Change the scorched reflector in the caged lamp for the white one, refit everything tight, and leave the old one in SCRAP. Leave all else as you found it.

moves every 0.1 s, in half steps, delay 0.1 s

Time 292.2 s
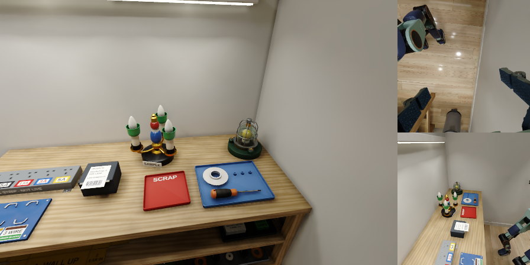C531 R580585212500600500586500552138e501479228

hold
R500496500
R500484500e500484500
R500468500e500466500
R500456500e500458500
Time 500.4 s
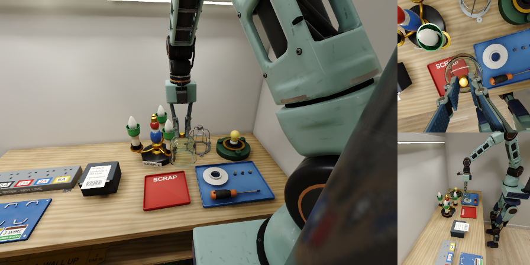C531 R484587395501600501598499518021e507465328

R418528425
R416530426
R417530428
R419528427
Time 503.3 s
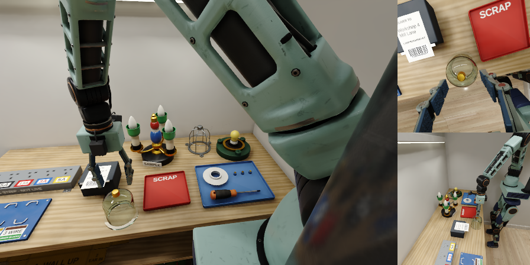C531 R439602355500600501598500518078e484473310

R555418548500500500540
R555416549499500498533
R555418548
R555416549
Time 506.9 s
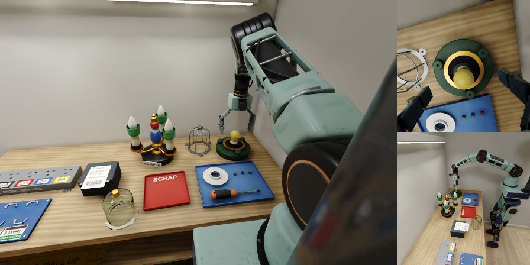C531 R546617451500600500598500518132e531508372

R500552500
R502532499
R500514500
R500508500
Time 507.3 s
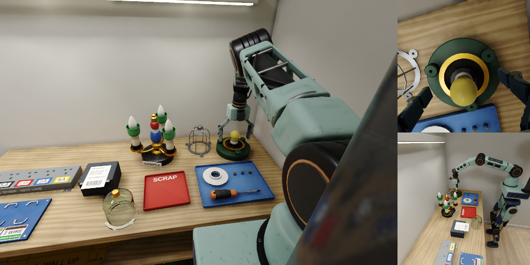C531 R546628451500600500598500518132e532516375

hold
hold
hold
R500510500
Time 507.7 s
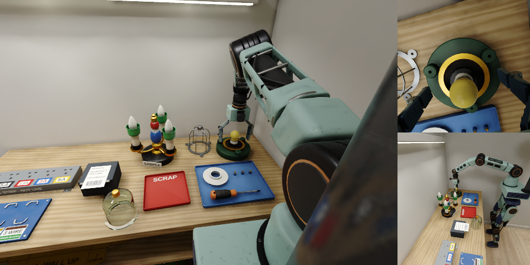C531 R546628451500600500598500518132e532516375

R502522499
R502528499
R500526500
R500516500
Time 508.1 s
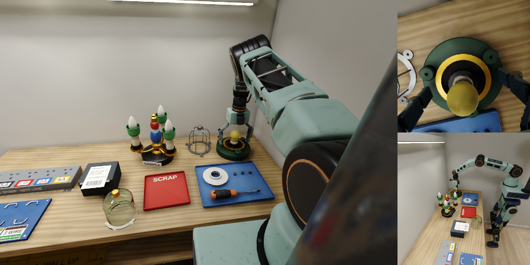C531 R547633451500600500598500518132e532519375

hold
hold
R497500499500500500475
hold
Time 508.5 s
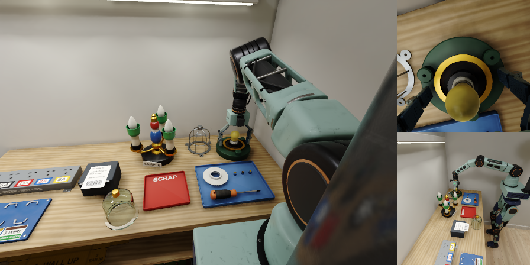C531 R547634451500600500598500518132e533520376

R500500500
hold
hold
hold
R500500500500500500495
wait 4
R500488500
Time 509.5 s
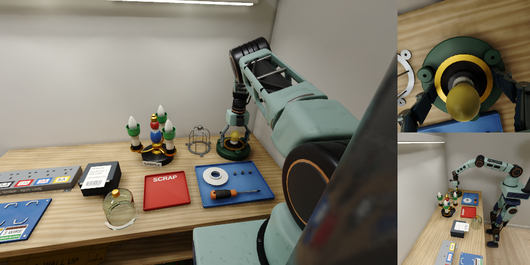C531 R546634451500600500598500518112e532520376

R500472500
R501448502
R500428500
R500414500
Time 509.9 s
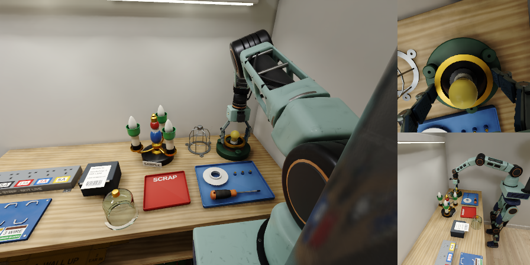C531 R547627451500600500598500518112e532516375

R502414495e491450484
R512428479
R517446464
R500468456
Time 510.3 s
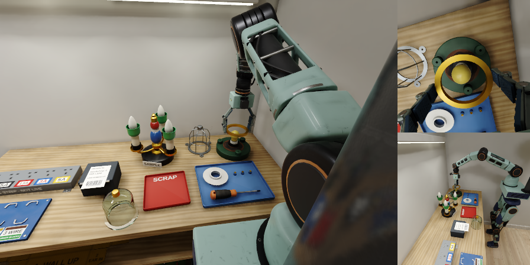C531 R549609447500600501598500518112e531500369

R472484453
R440494446
R420498440
R409498436
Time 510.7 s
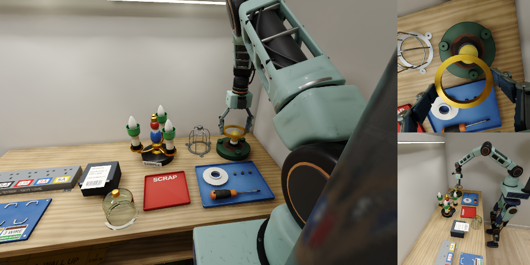C531 R540607437500600501598500517112e526492364

R409498436
R409498436
R408500434e450474457
R407500435e449476455
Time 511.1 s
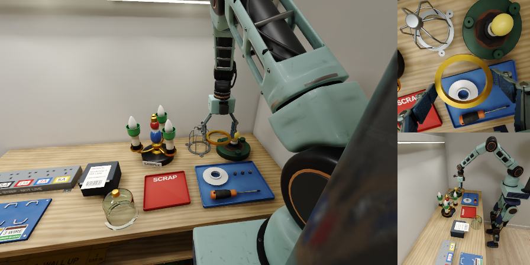C531 R518607421500600501598499517112e512482352

R407498435e453478455
R409496436e458480455
R411498435e460484456
R409498436e462486456
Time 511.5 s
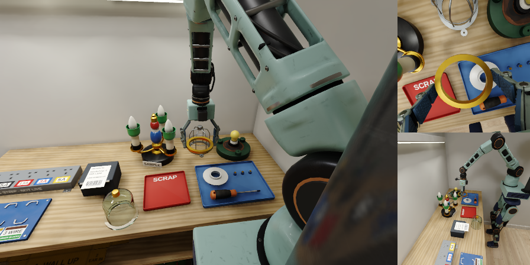C531 R500607408501600501598499517112e504478344

R408500434498498501500e461490454
R408498434e461492454
R409498436e462494456
R408498434e464496455
